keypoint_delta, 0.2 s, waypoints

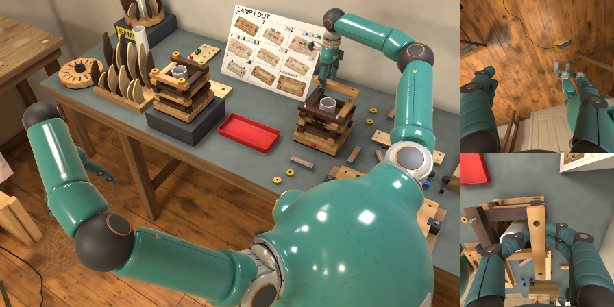R 295 907 1201, 1 100 0, 57 0 82, 18, tips 0 -18 145, 12 18 146, -12 18 146. L -391 754 601, 0 100 1, 84 -1 54, 126, tips 0 75 145, 12 -74 147, -12 -74 147. Base. Camera 1112, -4 73 69, 100 5 0

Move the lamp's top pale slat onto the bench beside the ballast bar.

R500496500509501512492501488t500518492i500486495m500485495 B500500500
